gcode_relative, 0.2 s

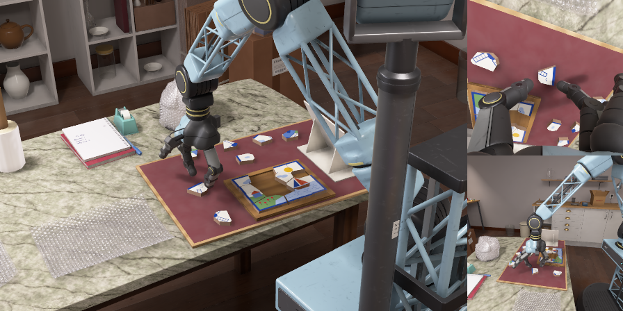R 676 86 827, 2 0 -100, 100 8 2, 45, tips 0 -35 176, 30 124 157, 0 33 178, -30 125 157. Base. Camera -690 913 1878, 70 -48 -53, -57 -82 -2

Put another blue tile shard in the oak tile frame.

G91 G1 X3.7 Y3.3 Z-0.8 A-0.1 B-0.2 C0.4 S44.7
